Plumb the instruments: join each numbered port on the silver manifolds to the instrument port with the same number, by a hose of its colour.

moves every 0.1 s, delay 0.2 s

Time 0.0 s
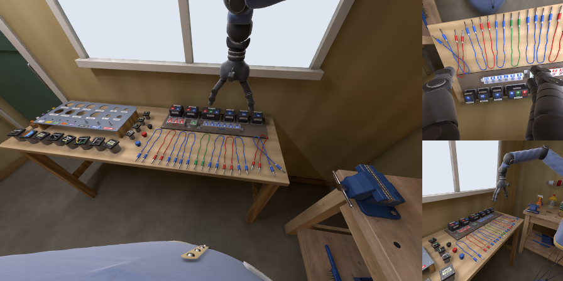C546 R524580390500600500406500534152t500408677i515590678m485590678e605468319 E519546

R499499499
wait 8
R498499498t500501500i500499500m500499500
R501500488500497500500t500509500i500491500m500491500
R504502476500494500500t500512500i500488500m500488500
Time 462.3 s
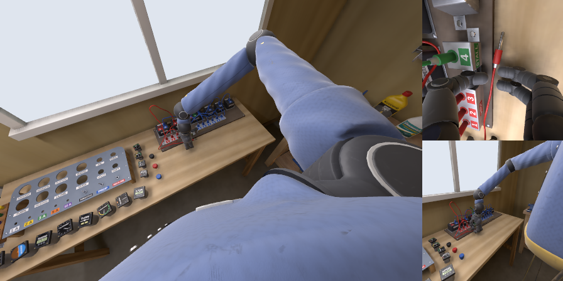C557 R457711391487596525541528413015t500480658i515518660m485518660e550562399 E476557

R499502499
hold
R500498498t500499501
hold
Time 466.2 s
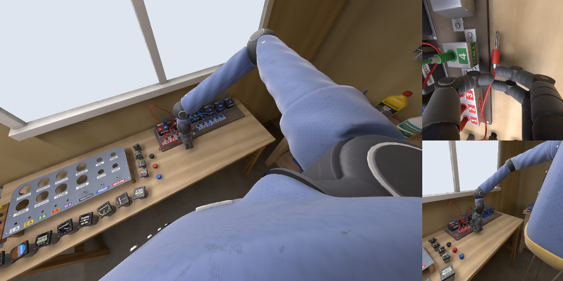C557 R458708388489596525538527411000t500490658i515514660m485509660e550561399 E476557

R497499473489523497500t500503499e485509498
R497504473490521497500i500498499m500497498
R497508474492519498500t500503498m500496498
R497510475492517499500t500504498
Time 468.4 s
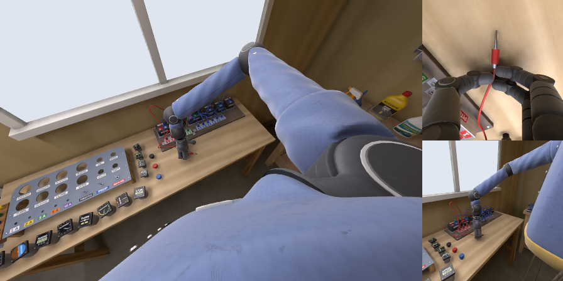C557 R458712368501600505490505401000t500490658i515514660m485509660e544571398 E476557

Rt500495500m500505500
Rm500502500
hold
hold
hold
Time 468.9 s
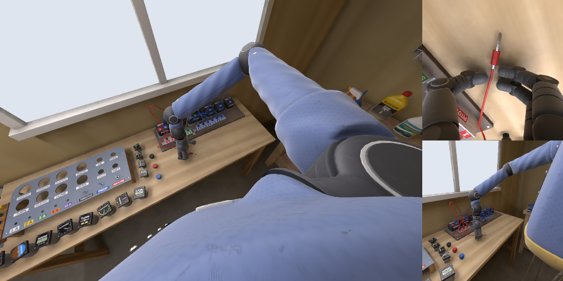C557 R458712368501600505490505401016t500480658i515519660m485518660e544571398 E476557

R501489499499499498500
R503479499497497495500
R507473499494493489500
R512474499491489482500e466476500
R514475498490487479500e451472497
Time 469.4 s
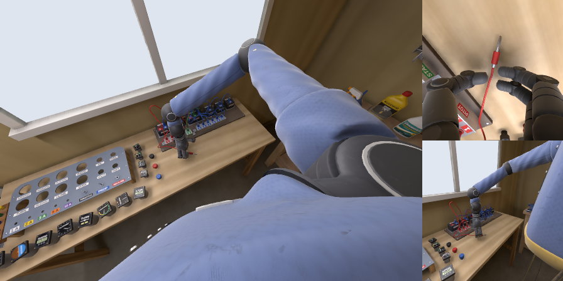C557 R459707368505600502493502400016t500480658i515519660m485518660e543569398 E476557

R513480498491487478500e436465492
R512497498493489480500e429473487
R509515499495492483500e438494484
R506524499497495490500e462513488
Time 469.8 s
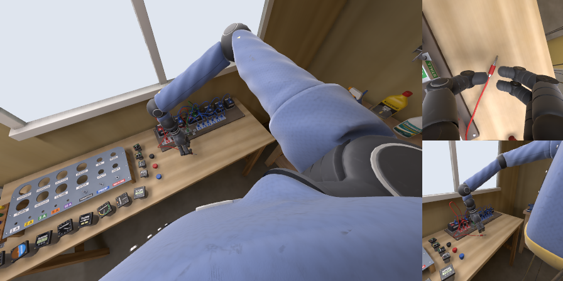C557 R466699368533594493510489401016t500480658i515519660m485518660e525557397 E476557

R502521500e481515493
R501513499e494511497
hold
hold
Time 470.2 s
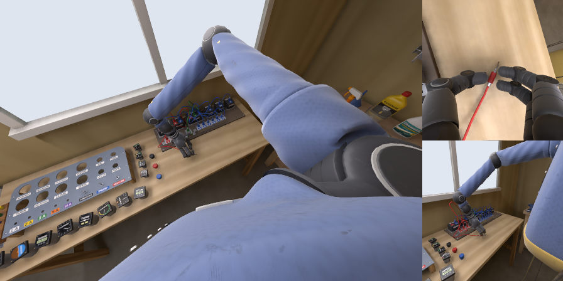C557 R469707368545589491514483402016t500480658i515519660m485518660e509557392 E476557

hold
hold
hold
R500501499501501503500
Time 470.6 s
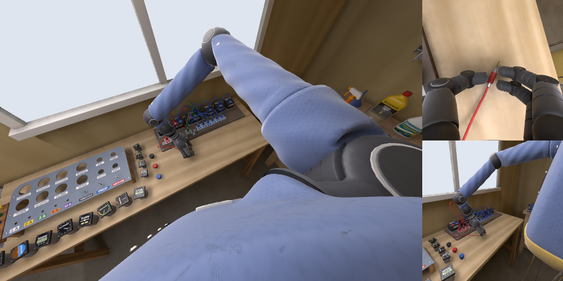C557 R468708368545589491514484402016t500480658i515519660m485518660e508558392 E476557

R499503499502502507500
R499503499502502507500
R499504499501501504500
R499504498
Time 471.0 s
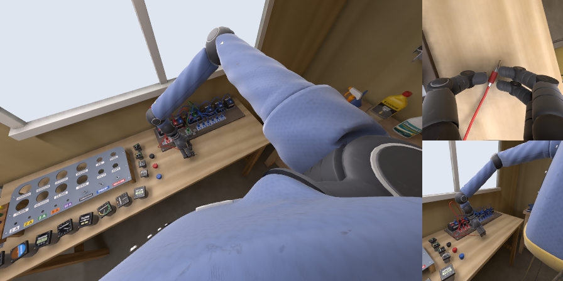C557 R468709368539592492513486402016t500480658i515519660m485518660e512558393 E476557

R498504498
R499504498
R500504499
R500504499
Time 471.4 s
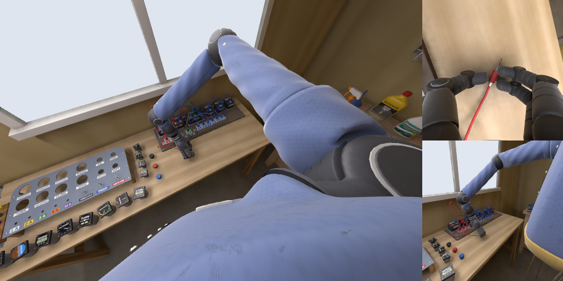C557 R468711368537592493513487402016t500480658i515519660m485518660e513559394 E476557

R500503499
R500503499
R500498499
hold
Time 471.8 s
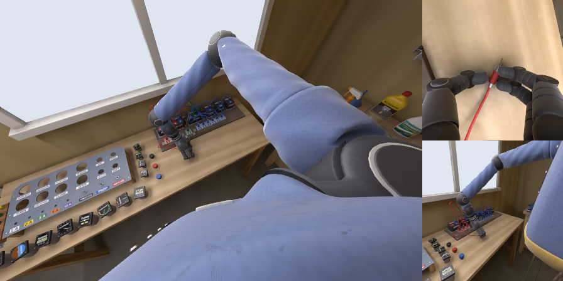C557 R468713368537593492513487402016t500480658i515519660m485518659e513561394 E476557

hold
hold
hold
hold
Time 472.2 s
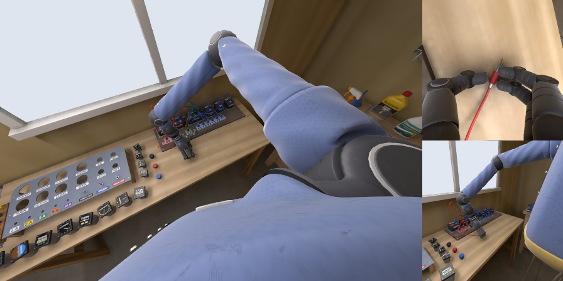C557 R468712368537593492513487402016t500480658i515519660m485519660e514561394 E476557

Rt500505500i500495500m500495500
hold
Rt500505500i500495500m500495500
Rt500503500i500495500m500495500
Rt500503500i500495500m500495500
Rt500498500i500495500m500501500
